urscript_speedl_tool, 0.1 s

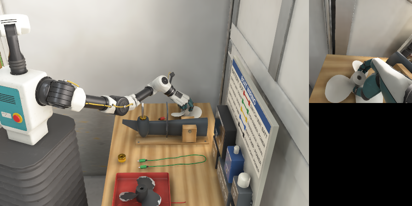R 174 1000 1558, 24 94 25, 87 -9 -48, 43, tips 15 18 124, 24 75 125, 5 75 125, -9 41 57, -21 41 52. Base. Camera 1872, 0 53 85, 100 1 0

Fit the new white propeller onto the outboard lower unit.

speedl(in_tool([0.033, 0.004, -0.089, 0.01, 0.01, -0.05]), a=5)
rq_move(181)
set_thumb([0.000, 0.000, 0.000])
set_index([0.000, 0.000, 0.000])
set_middle([0.000, 0.000, 0.000])
set_ring([-0.009, 0.007, -0.004])
set_little([0.000, 0.000, 0.000])
set_base([0.000, 0.000, 0.00])
